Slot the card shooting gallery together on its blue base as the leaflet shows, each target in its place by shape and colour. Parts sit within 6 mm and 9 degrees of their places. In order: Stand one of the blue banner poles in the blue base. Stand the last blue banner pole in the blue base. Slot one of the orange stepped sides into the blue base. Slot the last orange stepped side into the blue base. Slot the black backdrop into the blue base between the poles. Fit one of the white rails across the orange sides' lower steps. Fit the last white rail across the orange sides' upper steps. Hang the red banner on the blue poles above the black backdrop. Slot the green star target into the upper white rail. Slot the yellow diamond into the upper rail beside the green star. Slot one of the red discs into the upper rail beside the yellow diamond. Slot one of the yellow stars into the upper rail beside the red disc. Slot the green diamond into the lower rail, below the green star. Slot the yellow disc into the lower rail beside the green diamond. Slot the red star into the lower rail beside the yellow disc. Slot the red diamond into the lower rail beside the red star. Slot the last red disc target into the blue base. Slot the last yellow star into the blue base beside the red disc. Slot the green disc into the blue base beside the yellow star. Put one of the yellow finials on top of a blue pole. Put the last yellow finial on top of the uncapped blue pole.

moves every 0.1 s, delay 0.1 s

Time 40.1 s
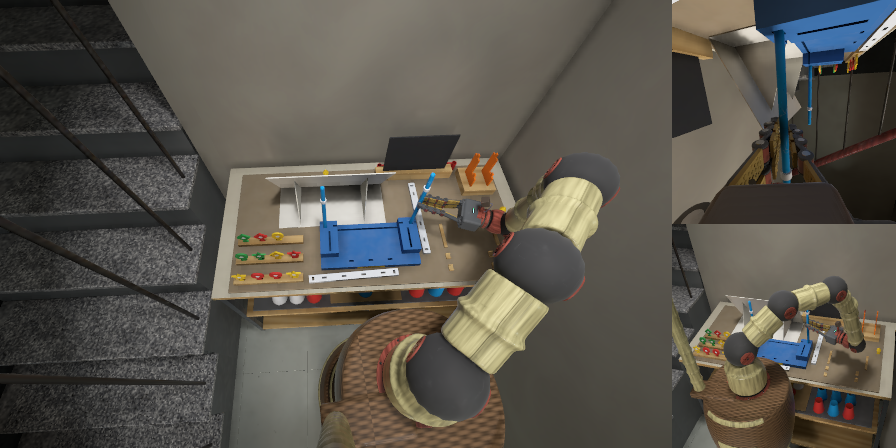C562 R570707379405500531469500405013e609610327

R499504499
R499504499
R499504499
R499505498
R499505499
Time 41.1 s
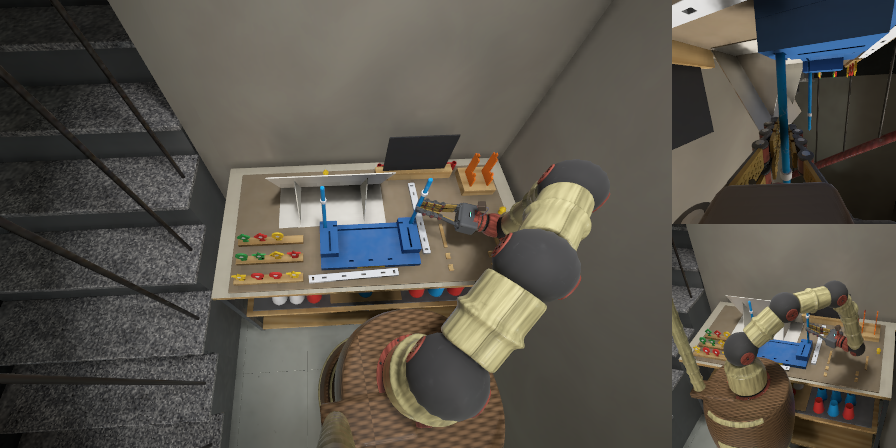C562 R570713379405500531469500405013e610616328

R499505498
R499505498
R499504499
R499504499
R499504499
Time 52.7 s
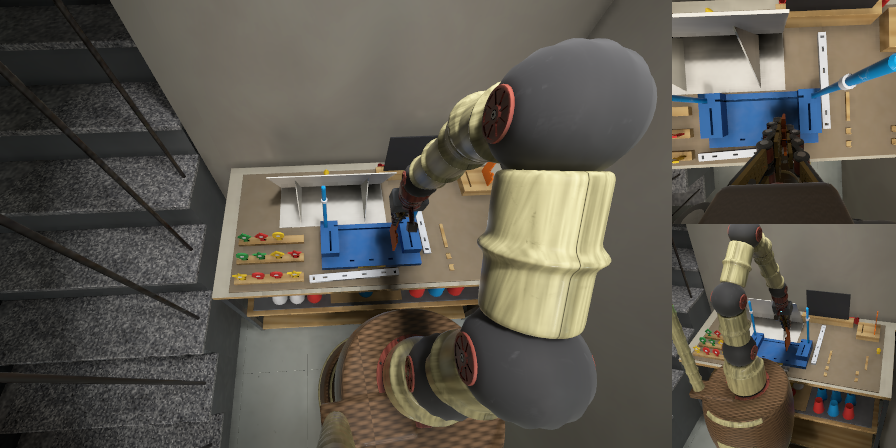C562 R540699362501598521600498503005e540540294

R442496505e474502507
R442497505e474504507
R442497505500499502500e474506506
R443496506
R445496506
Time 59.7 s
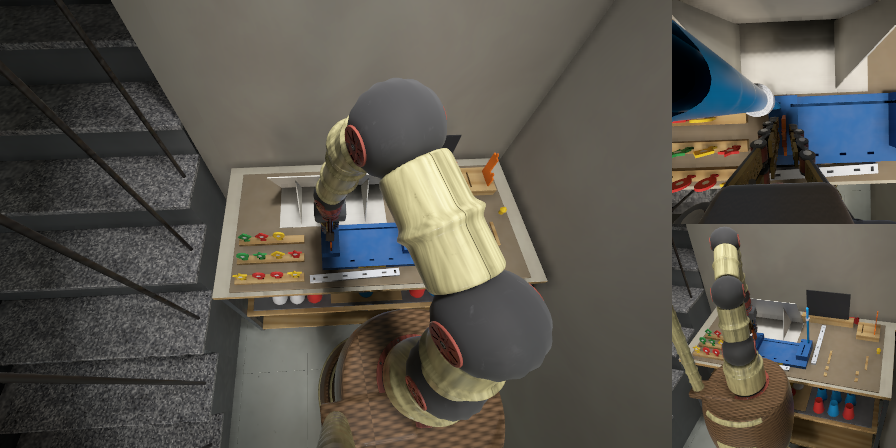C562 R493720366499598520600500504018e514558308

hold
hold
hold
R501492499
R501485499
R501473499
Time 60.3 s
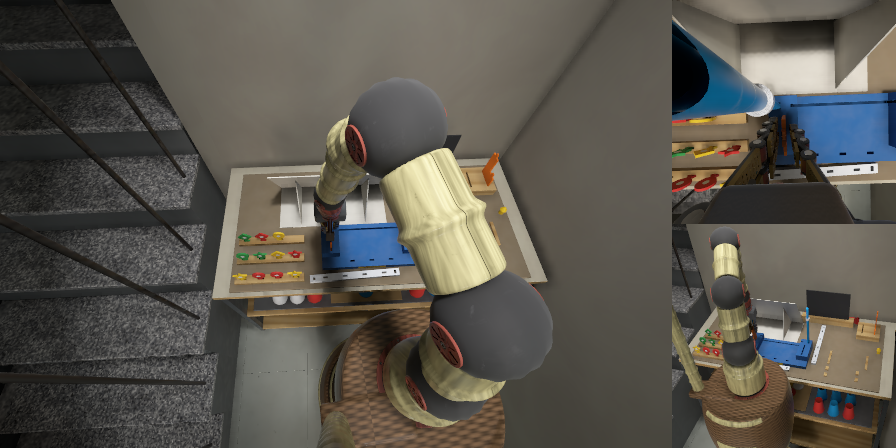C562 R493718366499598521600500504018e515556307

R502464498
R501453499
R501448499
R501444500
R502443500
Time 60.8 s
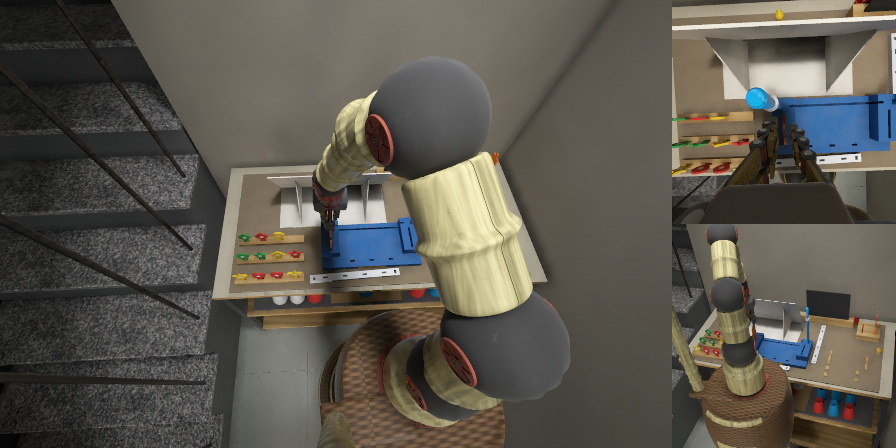C562 R493698366499598521600501504018e521542295

R505443502
R510447503
R520457508
R530469513499500500506
R541484518
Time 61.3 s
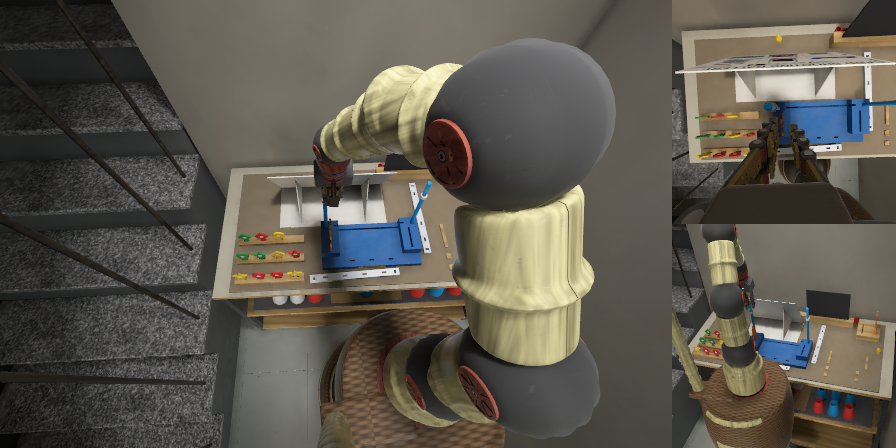C562 R498673369498598521600501504018e529533283

R547494522
R552502523
R553503523
R553505523
R552505523
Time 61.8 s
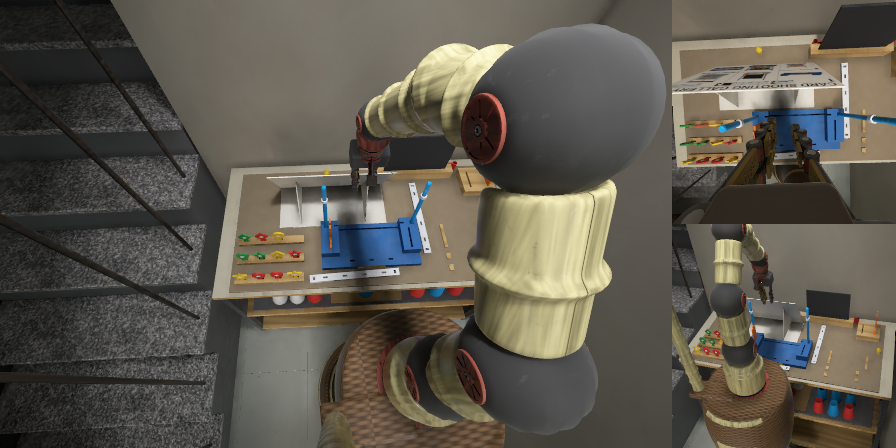C562 R522672380498598520600502504024e536535288

R553506523
R553505524
R553505523501501499500
R553505523
R553505523
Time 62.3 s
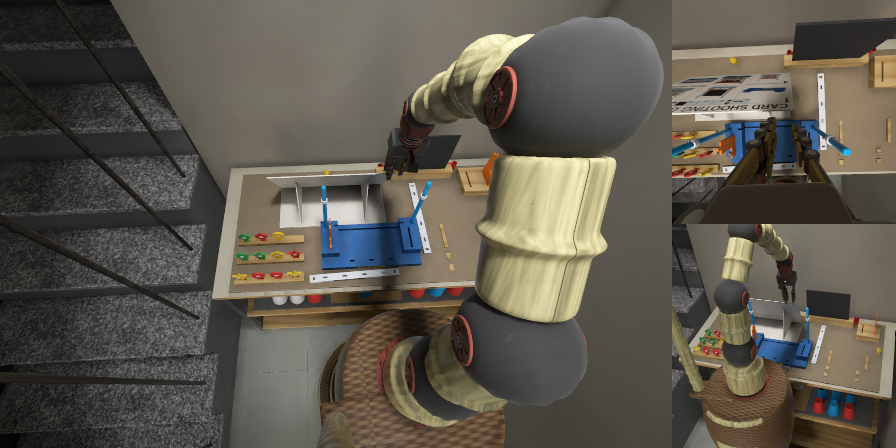C562 R548676391498598520600502504024e545539298

R553505523
R552505523
R552505524
R552505523
R552505523
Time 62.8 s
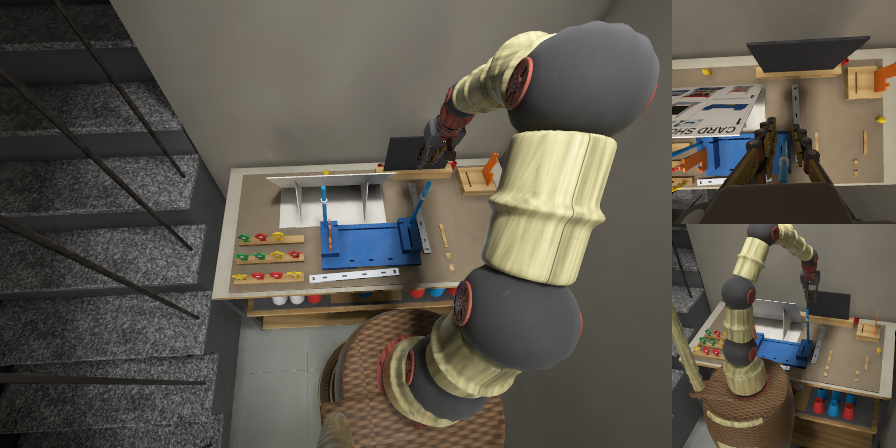C562 R574679403498598520600502504024e557546309

R551505523
R551505523
R551505522
R551505523
R550504523
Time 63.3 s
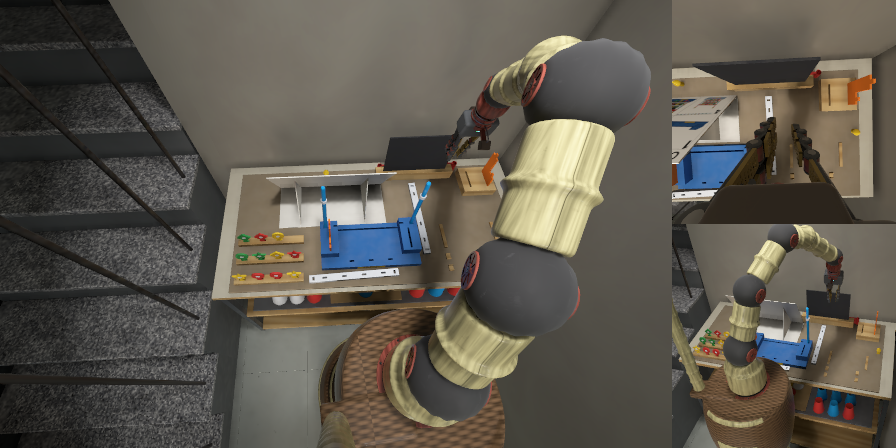C562 R600682415498598520600502504024e570557319

R549505522
R550504523501501498500
R550505523
R550504523
R550505522
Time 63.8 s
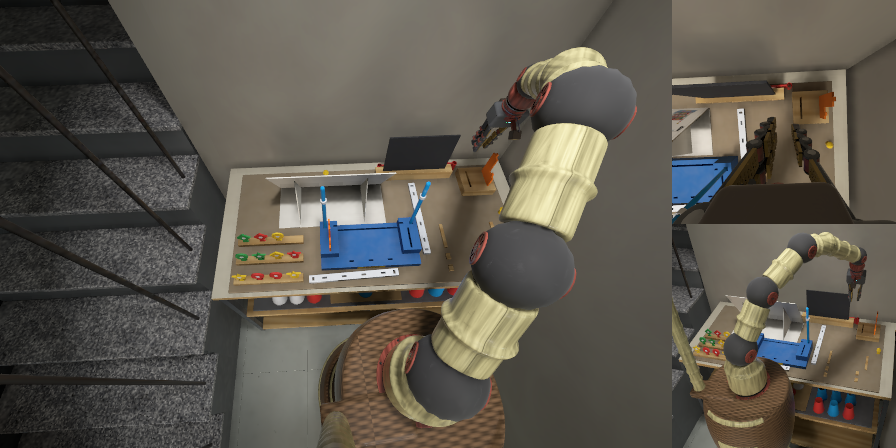C562 R626686426499598520600501503024e583573329

R550505522
R547508521
R540515518
R530524513
R518530508
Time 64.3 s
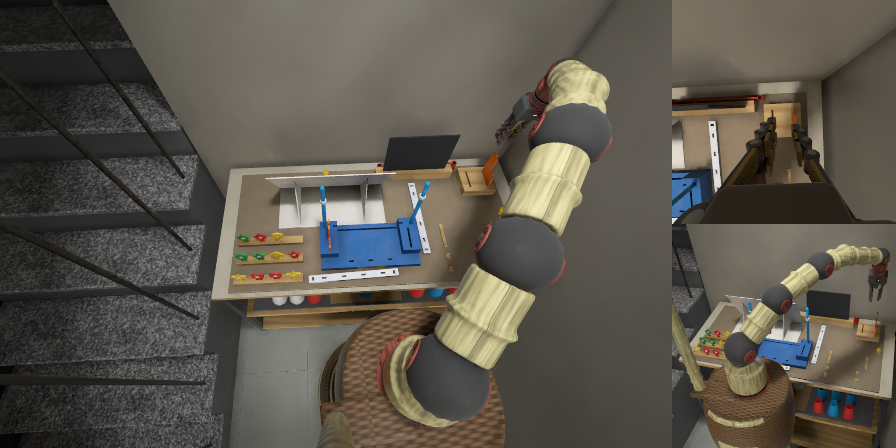C562 R649692437499598520600501503024e596596337

R508529503
R501522500
R498513499
R498505499
hold
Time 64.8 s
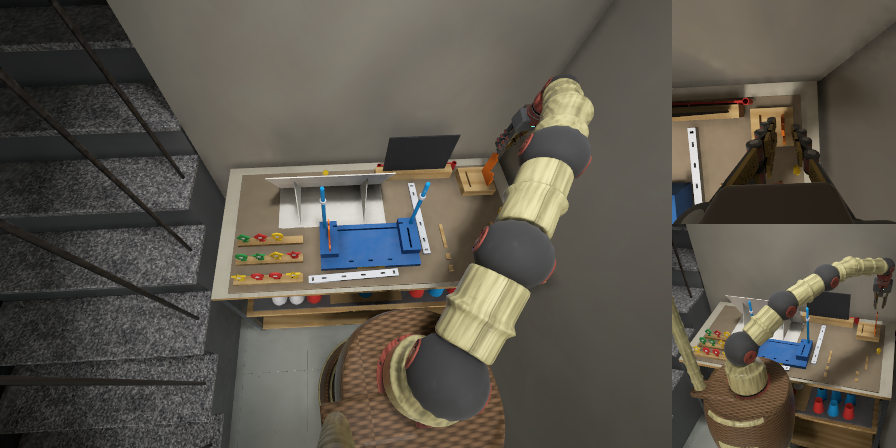C562 R653704438499598521600500503024e598605338

hold
hold
hold
hold
R497497497
R496497497
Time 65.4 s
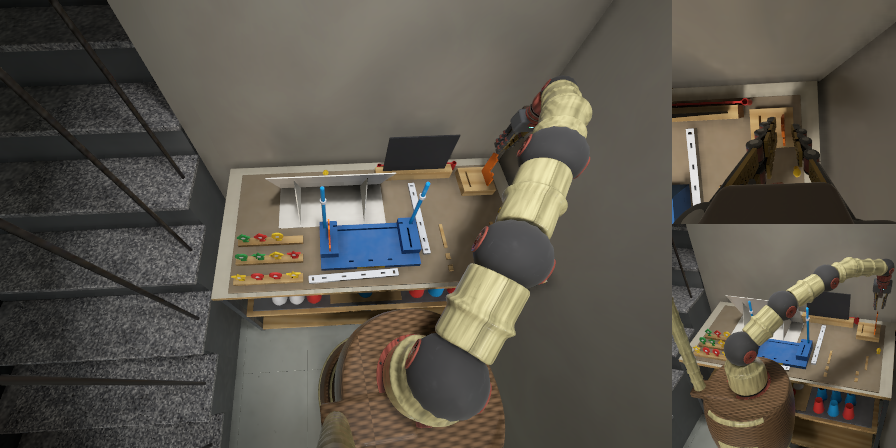C562 R652705438499598521600500503024e598605338

R496497497
hold
hold
hold
R499503498500501500500
R498510498
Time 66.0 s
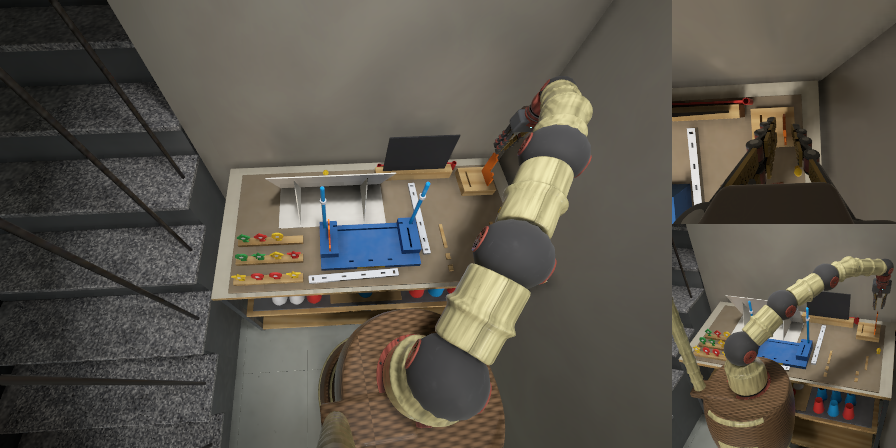C562 R652705438500598521600500502024e597604338

R497520498500501500500
R497525498500501500500
R498528498
R499526498500500500476
R499520498
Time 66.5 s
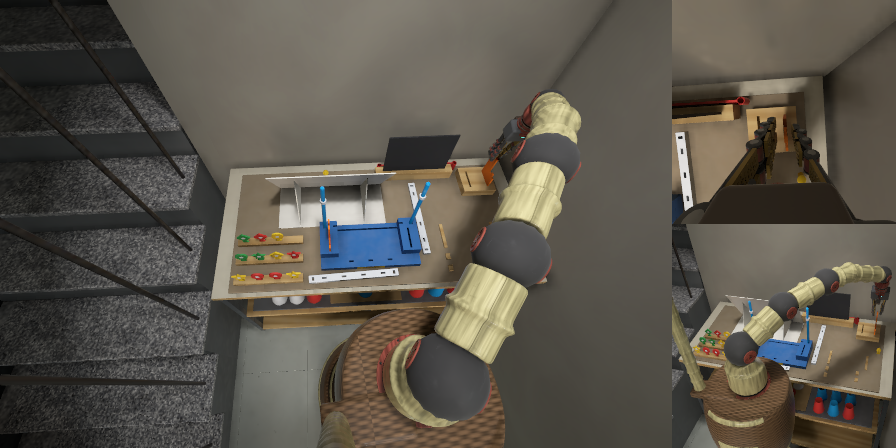C562 R651718438499598520600500501024e598612340

R499513498
hold
hold
R499497498
hold
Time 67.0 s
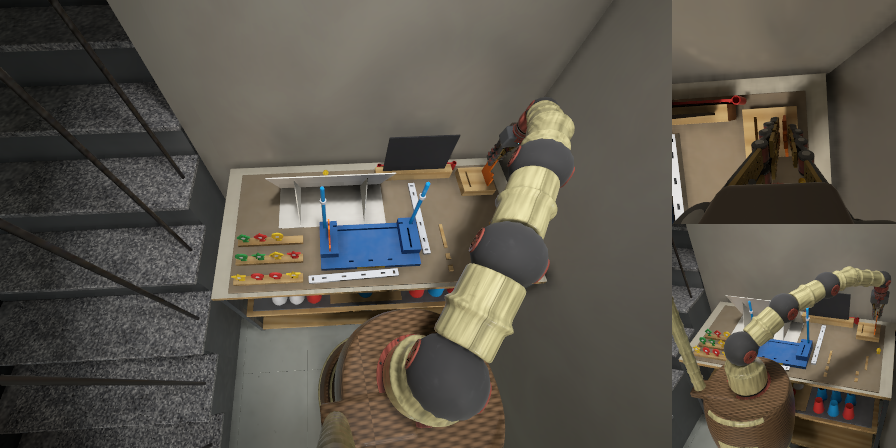C562 R651722438500598520600500501006e598615340

hold
hold
hold
R498492498
R498485498
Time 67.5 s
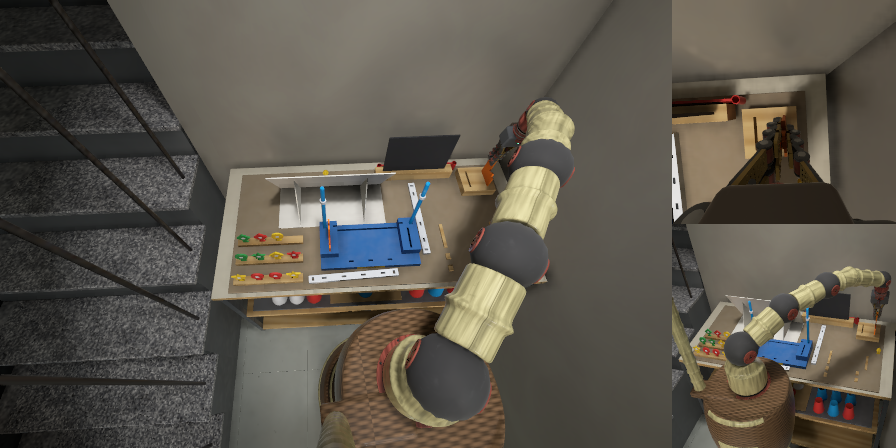C562 R651722438500598520600500502005e598614340

R498473498
R497465497
R496460495
R493463490
R490471480
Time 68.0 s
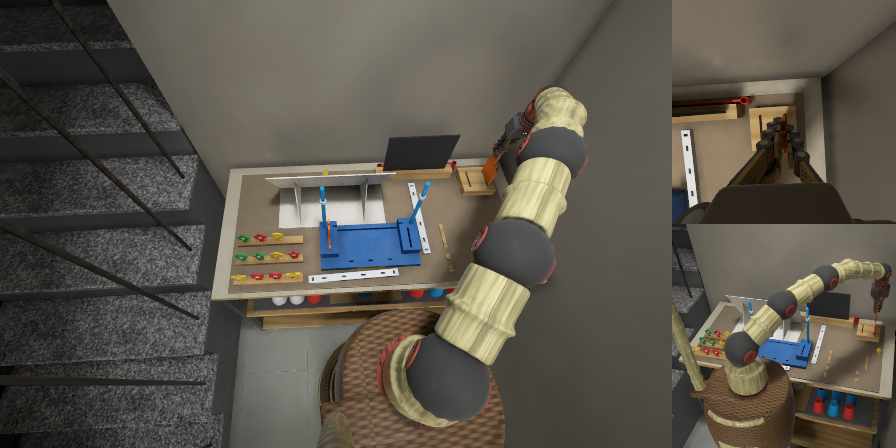C562 R650707436500598521600500501005e597602338

R484480468
R477485458
R473486451
R471488449
R472489448499499501500
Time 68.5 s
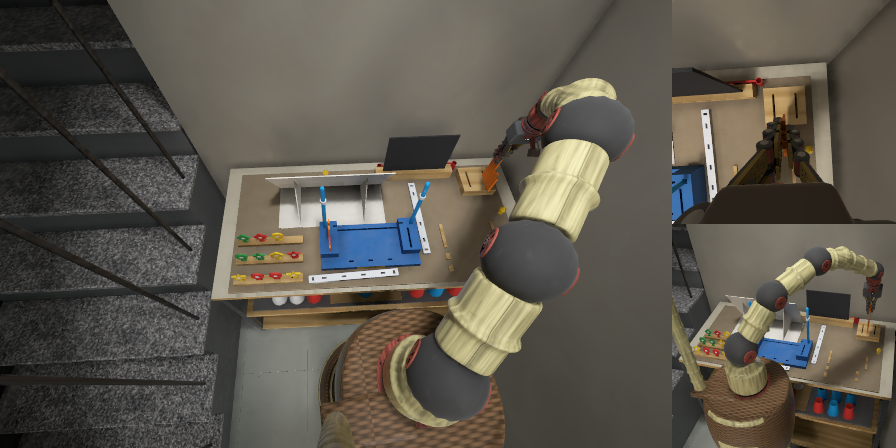C562 R640699417500598522600500501005e590576326

R472490449
R473489449
R472489449
R472489449
R471489448
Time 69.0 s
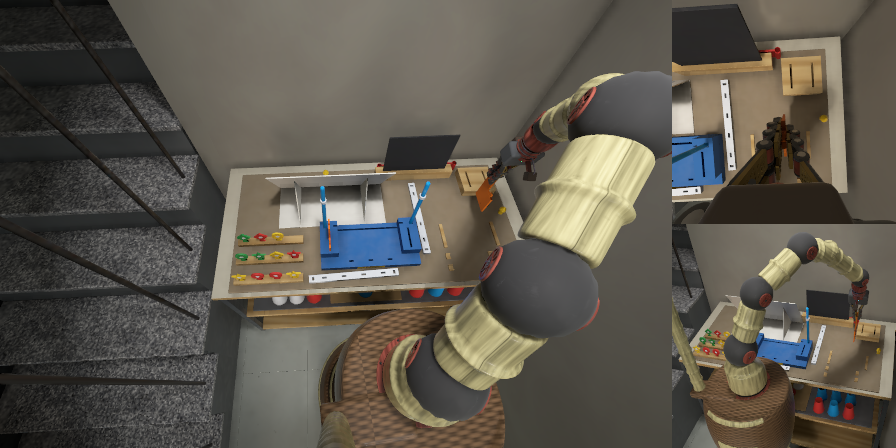C562 R626695392500598521600500502005e581558310

R471489449
R468489452499499501500
R464489456
R457489463
R452488470
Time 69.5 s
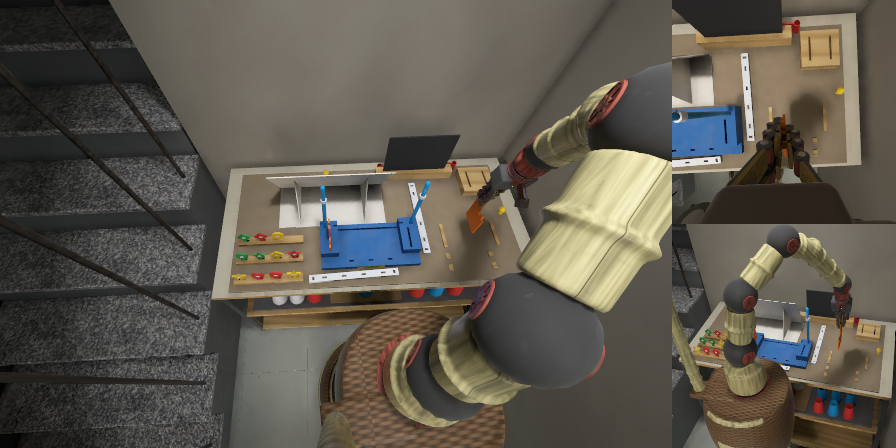C562 R608689370499598521600500502005e569545295

R447489478499499500500
R445489487
R443491496
R443492503
R446499508
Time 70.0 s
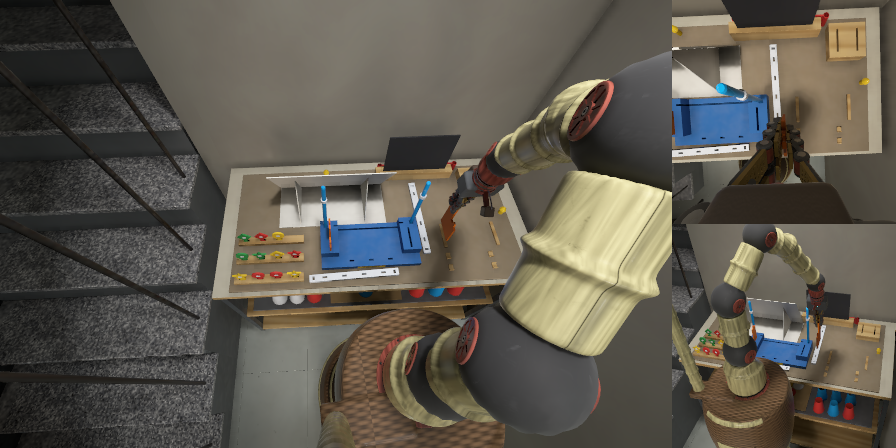C562 R582685365500598520600499503005e556538287

R452506510
R462520508e492508523
R472530506e497513529
R484535504e501518531
R493534502501499501500e504520527
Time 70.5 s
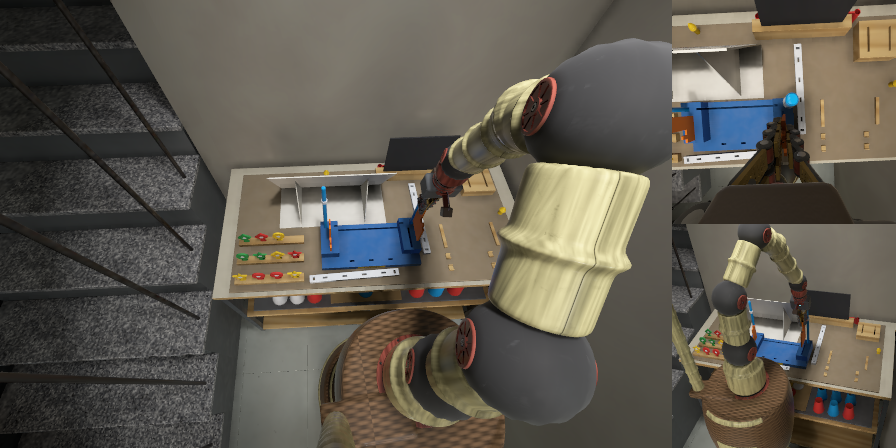C562 R565697369500598520600500503005e552542297

R498525500e504515521
R500515499
hold
R500501499
R500499500
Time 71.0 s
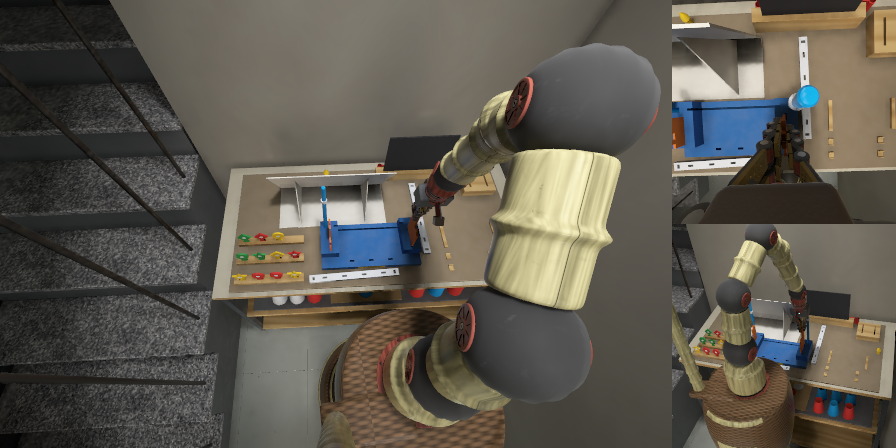C562 R564704369499598521600500504005e553546302

hold
hold
hold
hold
R501499500
hold
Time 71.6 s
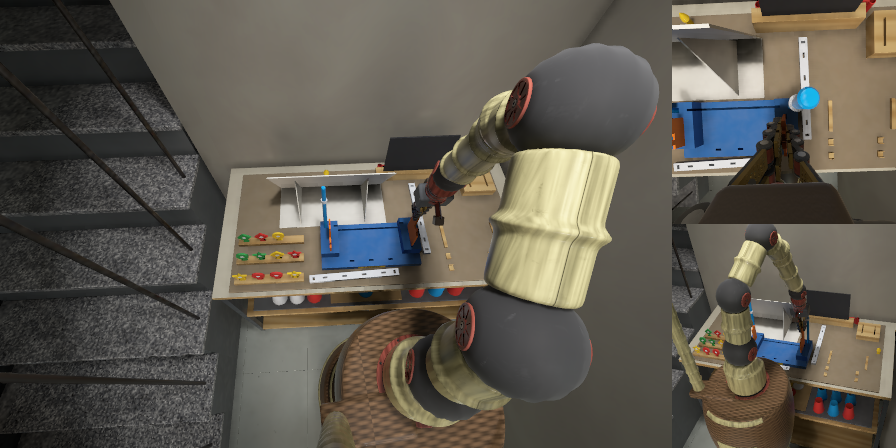C562 R564704369499598521600500504005e553546302

hold
hold
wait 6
R501500499
R501502499499500500500
R501503499
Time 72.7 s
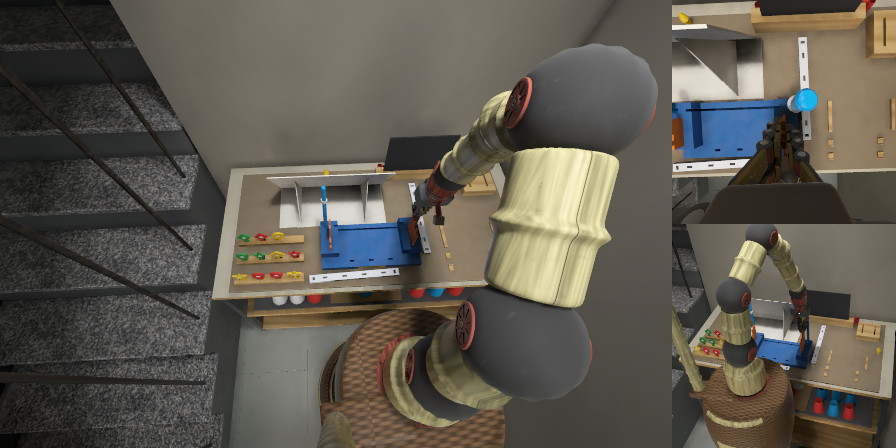C562 R564705370499598520600500504005e553547303

R501504500
R500505499
R500505498
R500504498
R500504499
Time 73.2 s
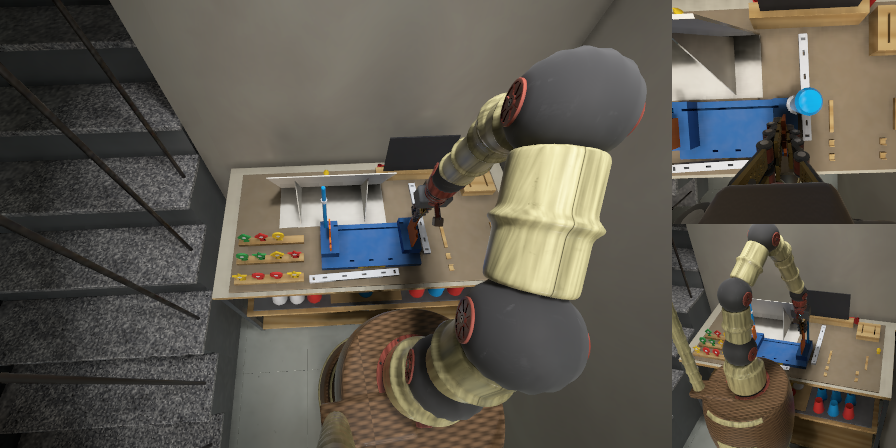C562 R565708369499598520600500504005e554548305

R500505499
R500505499
R500504499
R500504499
R500505499
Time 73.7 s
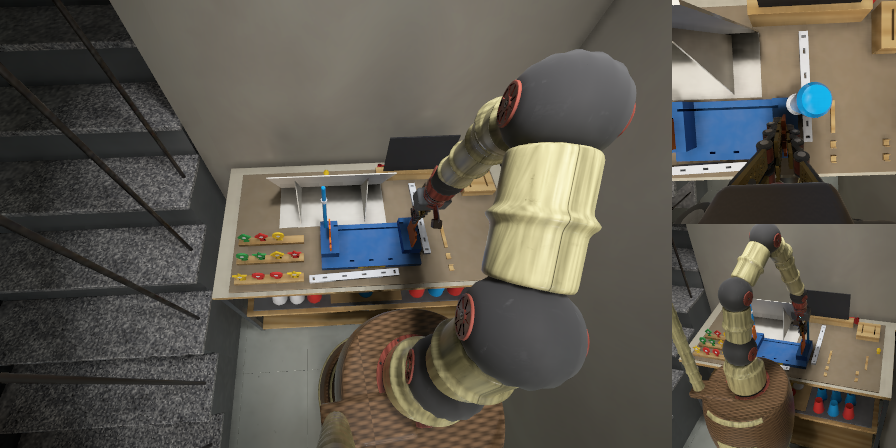C562 R565711370499598520600500504005e554550307

R500505499
R500504499
R500504499
R500505498
R500505499
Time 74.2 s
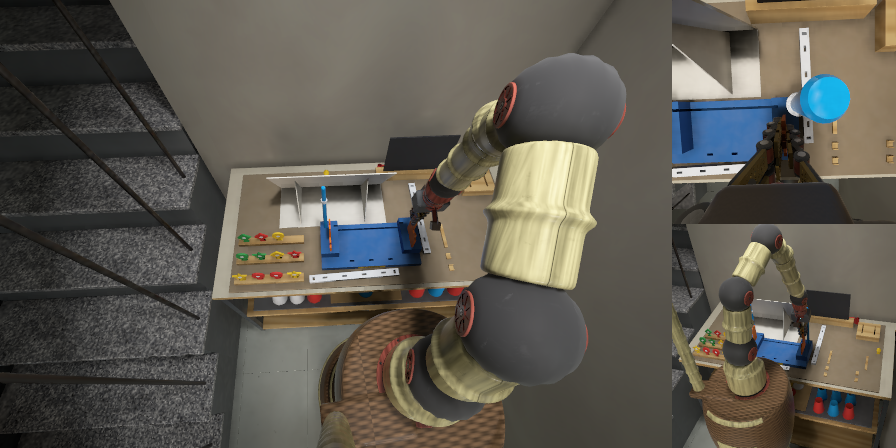C562 R565714370499598519600500504005e555553309

R500505499
R500504499
R499504499
R500504499
R500505499
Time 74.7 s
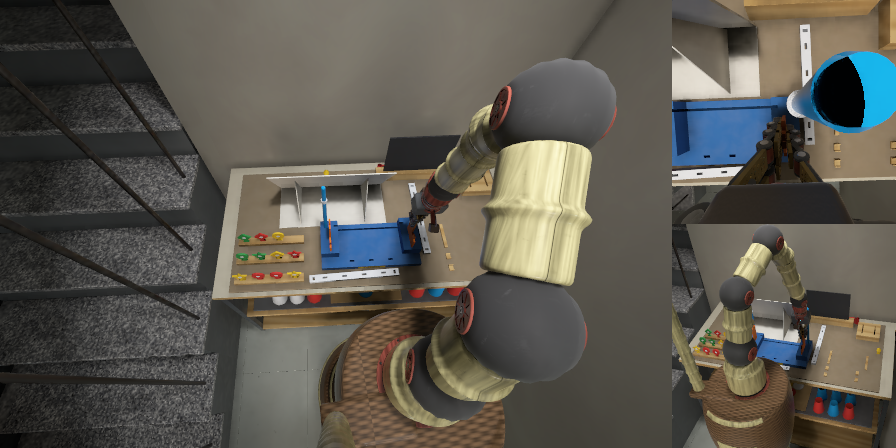C562 R565717370499598520600500504005e555555310

R500505499
R500505499
R500504499
R500504499
R500504499
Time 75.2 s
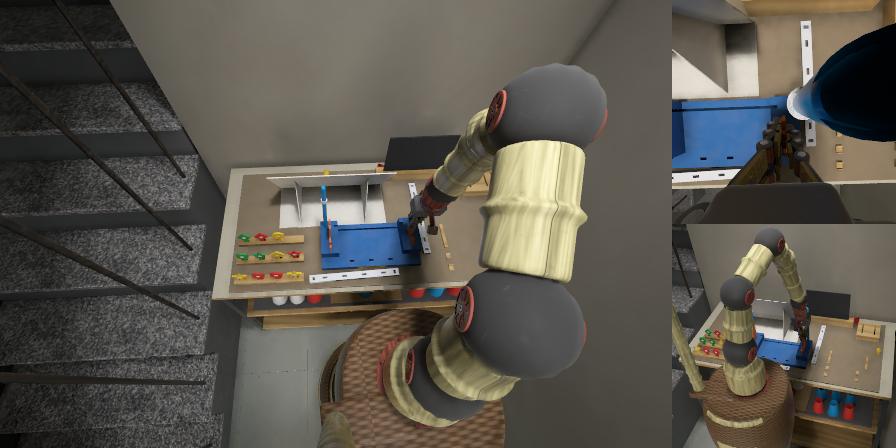C562 R565720370499598519600500504005e555557312

R500499499
hold
hold
hold
hold
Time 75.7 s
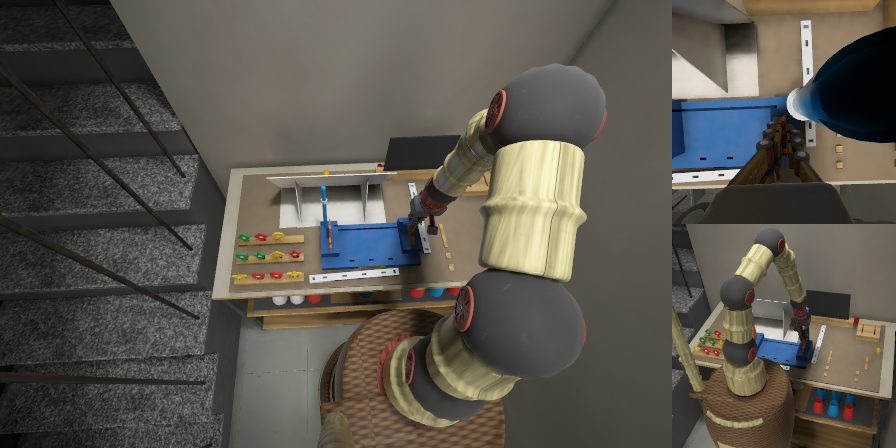C562 R565720370499598520600500504005e555557312

hold
R500499499500500500512
hold
hold
hold
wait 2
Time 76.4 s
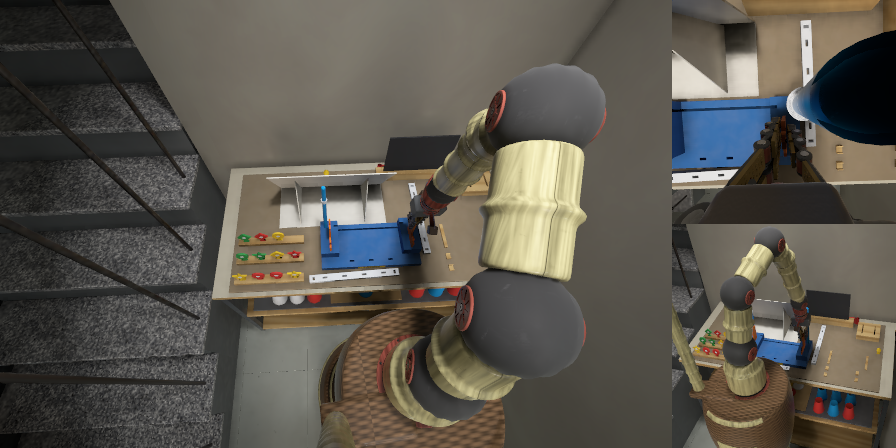C562 R565720370499598519600500504017e555557312

hold
hold
hold
R499492498
R499484498
R500472499
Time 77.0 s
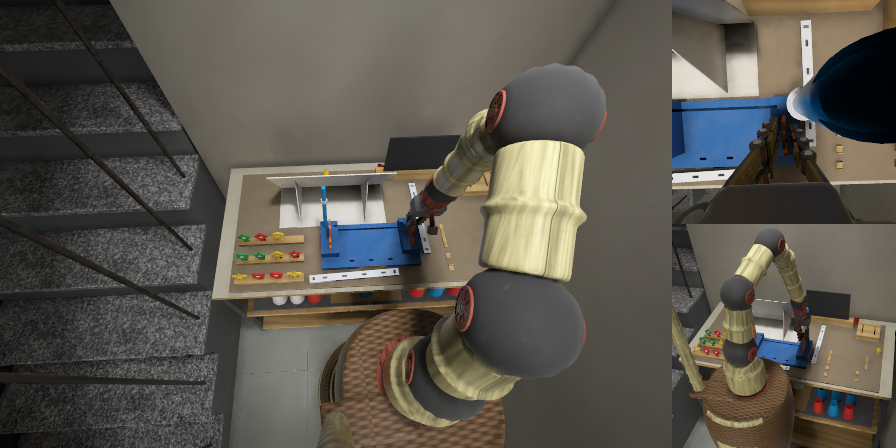C562 R564719369499598519600500504018e555555310

R501462499
R501452499
R500446499
R500442499
R501441499
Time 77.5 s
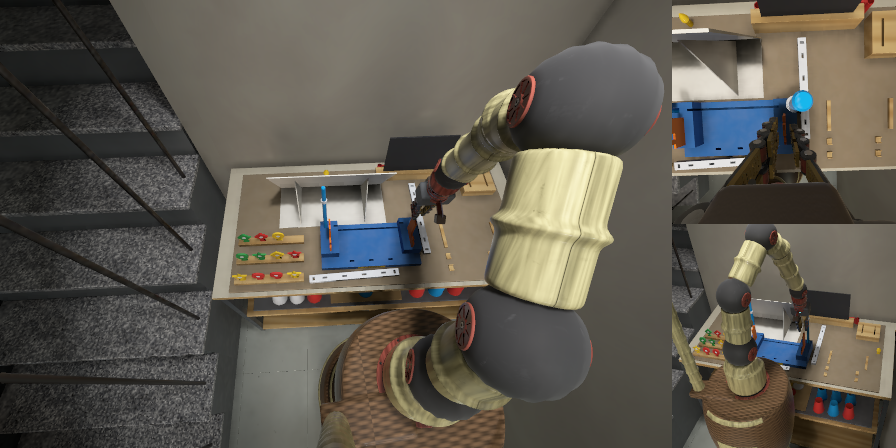C562 R565697370499598520600500504018e551541296

R504442500499498500500
R509446503499496500500
R517457506499492499500
R525469509498489499500
R532483513498485498500
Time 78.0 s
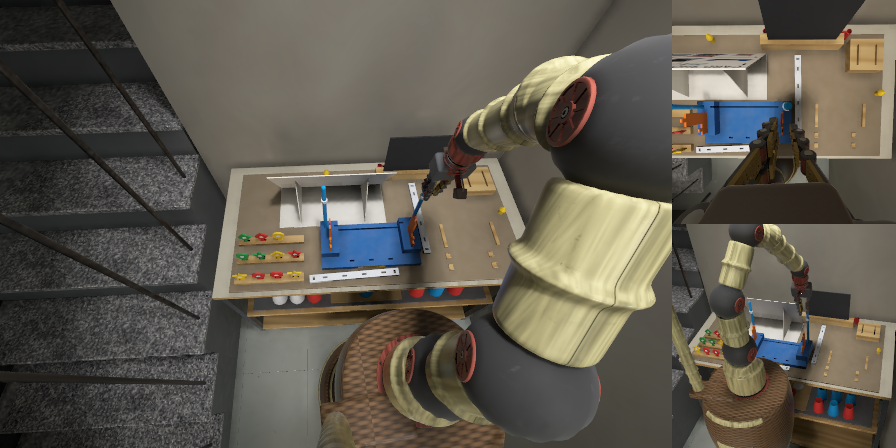C562 R569672372498598519599499512018e551533284

R536494516498482498500
R535500519498480498500
R531501522498479498500
R526501525498480497500
R521501528499480497506
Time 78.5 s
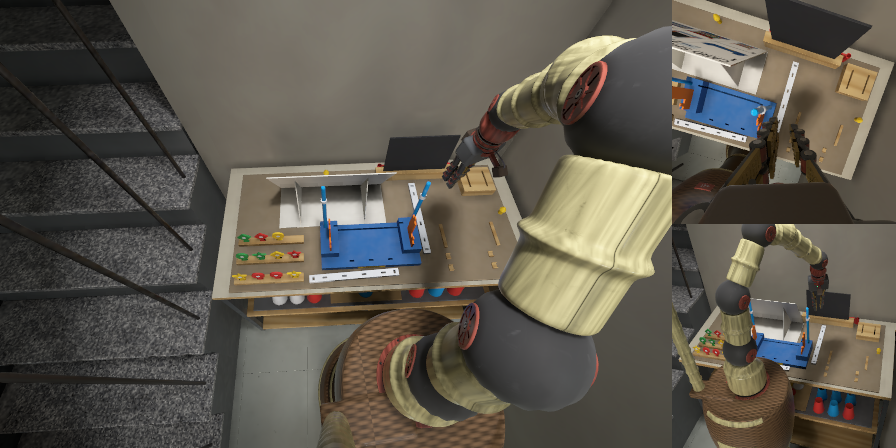C562 R585671381495599514590498544018e559538294

R516501531499480497500
R513501534499480497500
R511501536499480497500
R508501538499480497500
R505502539499480497500
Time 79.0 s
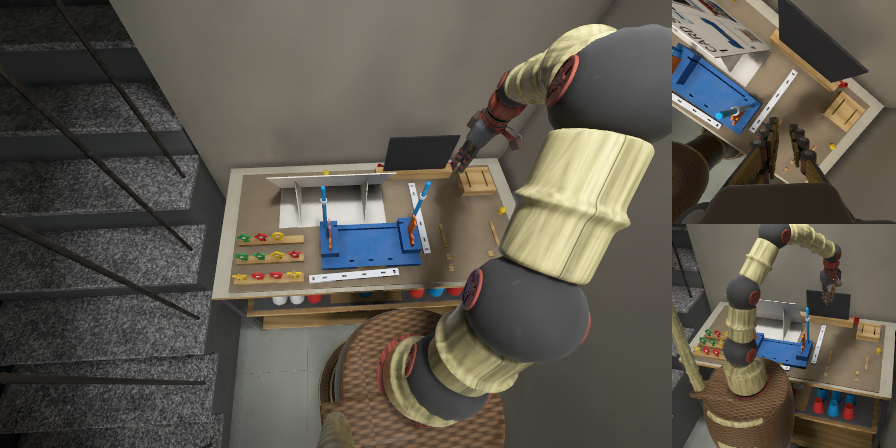C562 R594672398495599509569497572018e564547310

R503501541499480497500
R503501542499480498500
R502501542499480498500
R502502542499480498500
R501501542499480497500
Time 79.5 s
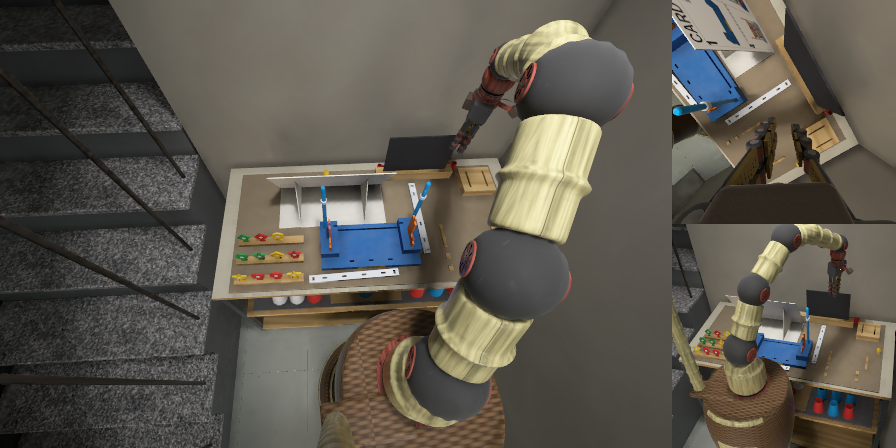C562 R596674419496600504539498592024e567561327

R501501542500480497500
R501502542500480498500
R501505539499481498500
R501510534499484498500
R500517524500489498500
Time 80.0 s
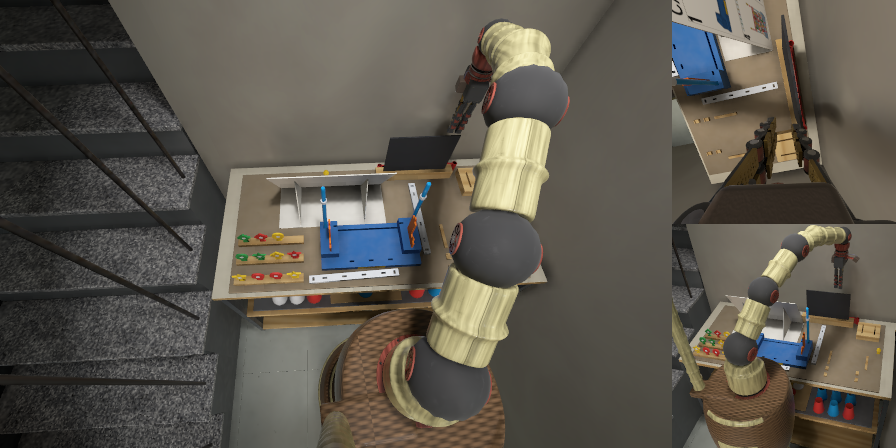C562 R597676440499600500506501600024e569582343

R500522513501493499500
R499519504
R499513499
R499505498
R499501498
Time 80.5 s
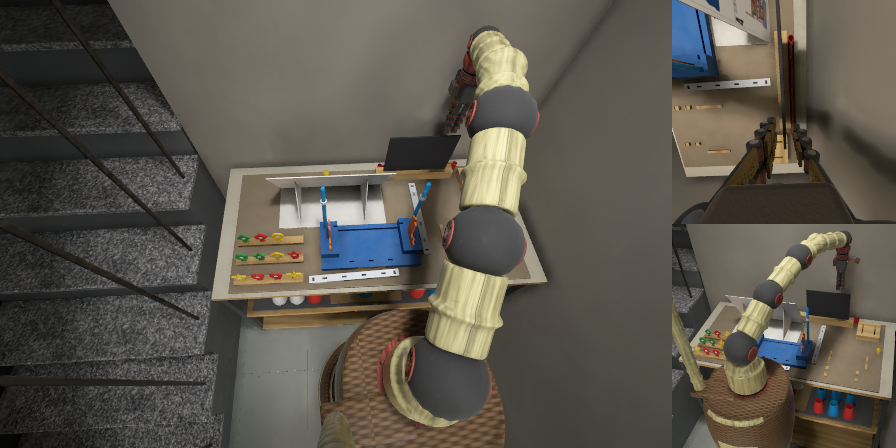C562 R598686445500600499497500600024e569590346

hold
hold
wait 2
R498497497
hold
hold
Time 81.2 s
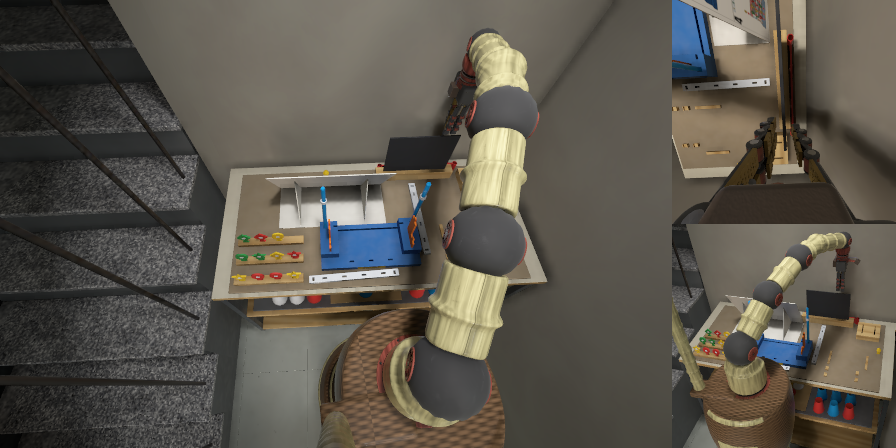C562 R598686445500600500497500600024e569589346

hold
R499504498
R499510498
R499519497
R498523498
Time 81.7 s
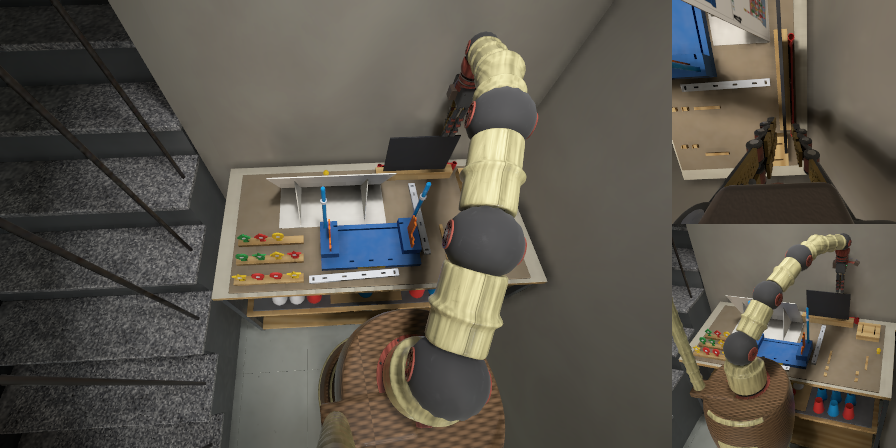C562 R597690445500600500497500600024e569591347

R498525498
R498523498500500500476
R499518498
R500512498
hold
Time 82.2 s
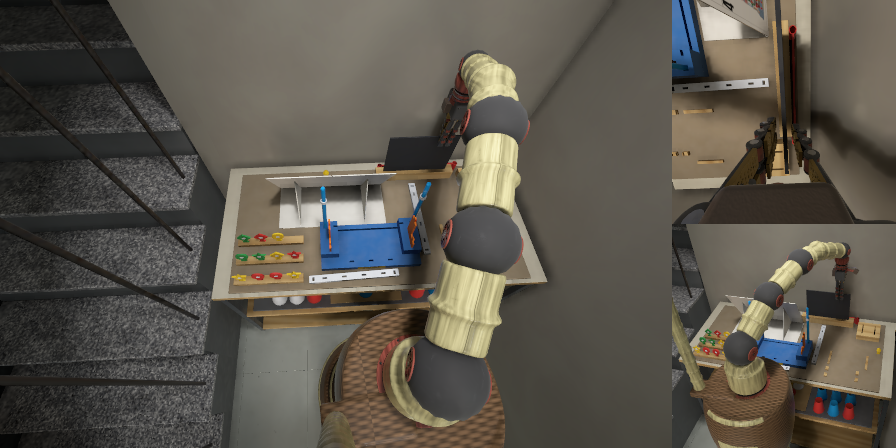C562 R597702445500600499497501600024e570596348

R499500498
hold
hold
hold
hold
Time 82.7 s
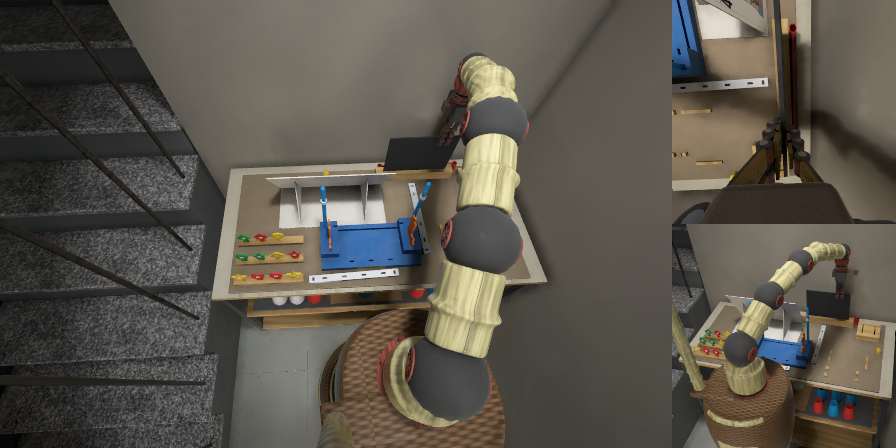C562 R597702445500600500497500600005e570597349

hold
R499492498
R499485498
R499474498
R499468498
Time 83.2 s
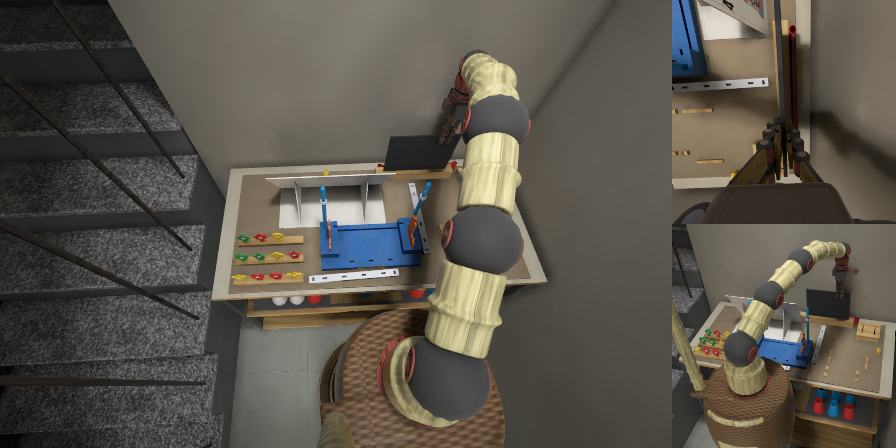C562 R597698444500600500497500600005e569594347

R499463498
R499461498
R499454498
R499448498
R496443496
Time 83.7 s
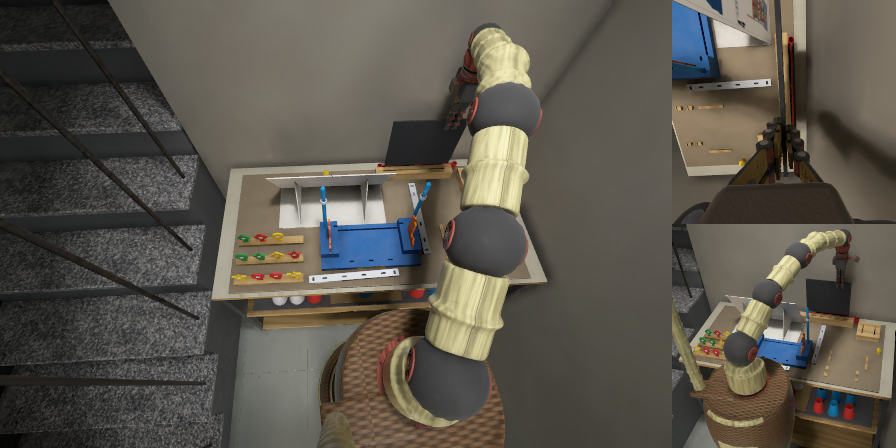C562 R597677445500600500497500600005e568585344

R492443493
R484447487
R476452481
R467461474500500499500
R461467470
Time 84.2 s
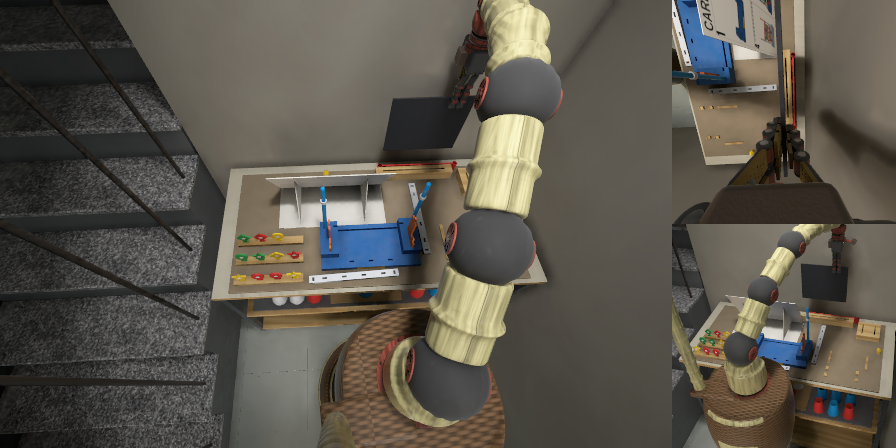C562 R588653438500600500497500600005e562568335

R459473467
R460475466499500500500
R462477464
R463476462499500500500
R466477459
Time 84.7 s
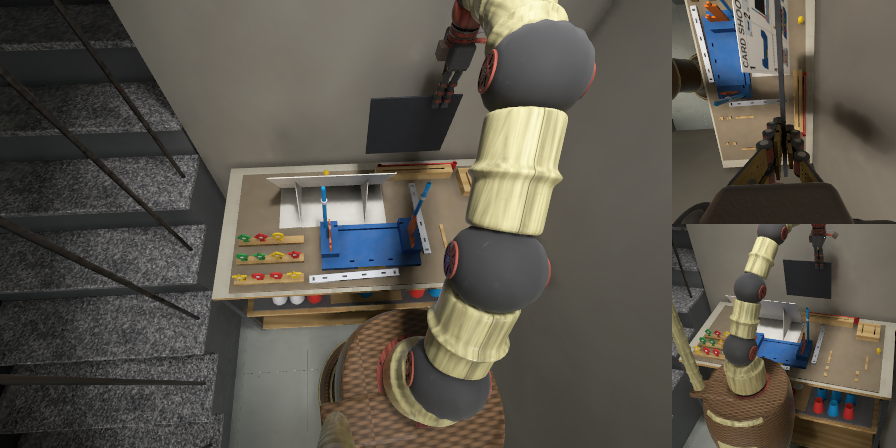C562 R569641422502600501497499600005e552549319

R467476457499500500500
R470476455499500500500
R473476455
R476477454499500500500
R478478453499500499500
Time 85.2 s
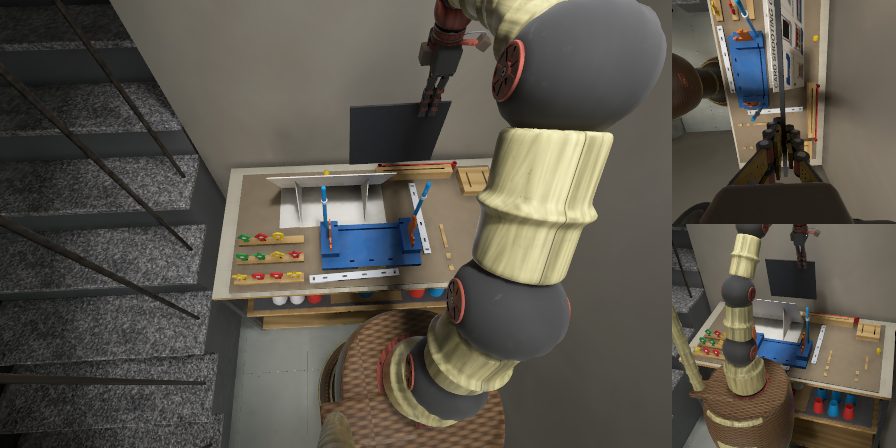C562 R554630401503600501497499600005e545535297

R480482453
R483489455
R487502462
R490515471
R494532483499500500500
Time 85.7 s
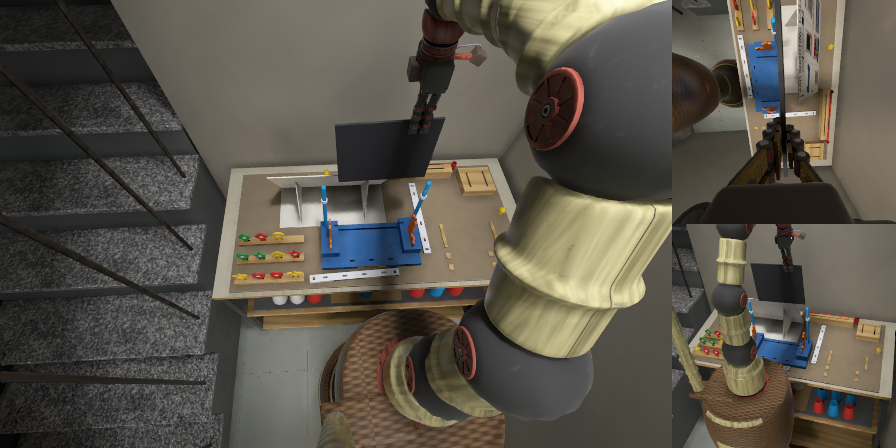C562 R546628382504600501497499600005e542528281

R497544491
R499552495
R500554498
R501554498
R501554498
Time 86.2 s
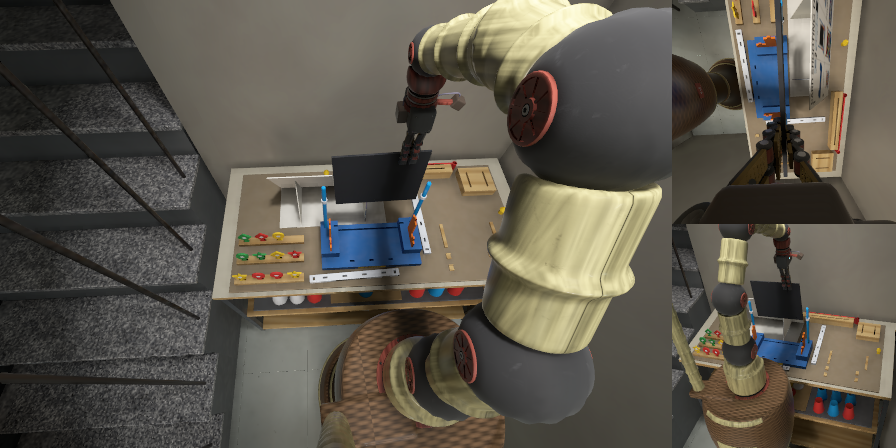C562 R545654379505600500497500600005e541532287

R501553498
R500551499
R500544499
R500535499
R501522499
